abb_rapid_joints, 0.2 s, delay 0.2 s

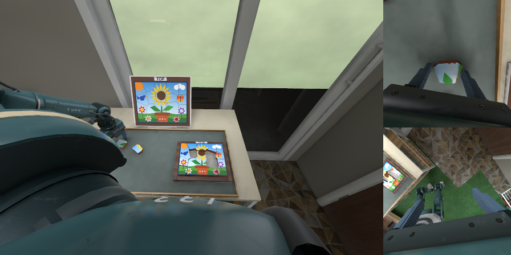R joints -9 132 34 100 -45 99 -150, 362 -316 1281, 0 0 -100, 0 -100 0, 110. L joints 40 93 -83 86 -84 47 84, 272 593 803, 0 0 -100, 100 4 0, 68. Torso joints 441. Base. Head 32 46. Camera 98 43 1370, 59 37 -72, 53 -85 0
T_ROB_R: MoveAbsJ [-9.3,131.9,34.3,99.8,-45.0,99.4,-149.7], vmax, fine, tool0;
T_ROB_R: g_MoveTo 110.0;
T_ROB_L: MoveAbsJ [39.9,92.7,-83.0,86.3,-83.7,47.1,83.8], vmax, fine, tool0;
T_ROB_L: g_MoveTo 68.2;
Set_torso [440.7];
Set_base [0.0,0.0,0.0];
Set_head [31.9,46.0];

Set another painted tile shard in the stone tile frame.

T_ROB_L: MoveAbsJ [39.9,92.8,-82.9,86.4,-83.8,47.1,83.8], vmax, fine, tool0;
T_ROB_L: g_MoveTo 51.2;
Set_base [-0.2,0.2,0.0];
Set_head [31.9,45.9];
